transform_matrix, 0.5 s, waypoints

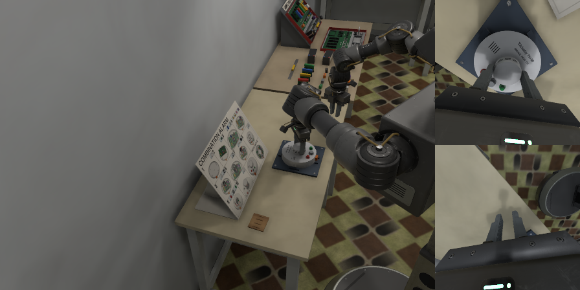R 604 -275 107, 0 0 -100, -100 0 0, 22. L 575 -11 71, 0 0 -100, 90 -44 0, 57. Base. Camera -306 984 1227, 64 -41 -65, -60 -79 -9
right matrix: 0.002 -1.000 0.000 0.604 -1.000 -0.002 0.003 -0.275 -0.003 0.000 -1.000 0.107; gripper: 0.022
left matrix: 0.435 0.900 -0.001 0.575 0.900 -0.435 -0.001 -0.011 -0.001 0.000 -1.000 0.071; gripper: 0.057
base: 0.000 0.000 0.000

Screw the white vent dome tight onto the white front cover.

right matrix: 0.002 -1.000 0.000 0.604 -1.000 -0.002 0.002 -0.274 -0.002 0.000 -1.000 0.107
left matrix: 0.495 0.869 -0.001 0.575 0.869 -0.495 -0.001 -0.011 -0.002 0.000 -1.000 0.071; gripper: 0.072
